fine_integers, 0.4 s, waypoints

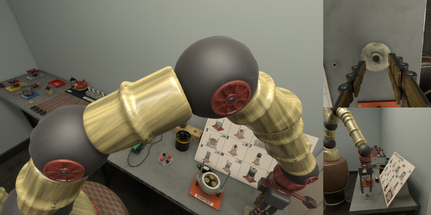R 445 -494 61, 0 0 -100, -100 -3 0, 42. Base. Camera 40 -297 710, 69 41 -60, 52 -85 2
44480,-49391,6105,22475,-21908,18,4240,0,0,0

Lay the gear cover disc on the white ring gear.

44742,-49581,2412,22478,-21912,-37,4241,-2,16,1
